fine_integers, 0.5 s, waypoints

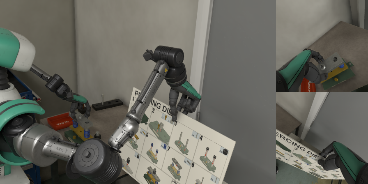R 443 -439 403, -18 -1 -98, 98 2 -18, 0, tips 16 39 124, 25 50 126, 7 51 124, -10 43 56, -22 42 51. L 419 163 126, 2 0 -100, -100 -3 -2, 38, tips 15 -20 124, 23 -73 125, 6 -73 126, -10 -43 56, -22 -42 51. Base. Camera -213 -1112 907, 55 73 -42, 81 -58 4
44345,-43894,40306,-21071,-21507,2061,0,1618,3903,12403,2483,5007,12562,733,5147,12446,-1024,4283,5609,-2195,4179,5071,41877,16346,12603,-22454,21775,-325,3782,1468,-2032,12426,2346,-7319,12514,599,-7310,12554,-1024,-4300,5616,-2177,-4189,5132,0,0,0

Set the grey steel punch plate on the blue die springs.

44282,-43862,40479,-21068,-21505,2060,0,2482,7507,10400,1686,2907,11462,452,3728,11579,-1060,4230,5590,-2127,4097,5141,41829,16551,10942,-22205,22033,-321,2325,1751,-5564,11162,2173,-5515,12025,548,-5501,11921,-1060,-4255,5560,-2133,-4173,5154,16,12,2
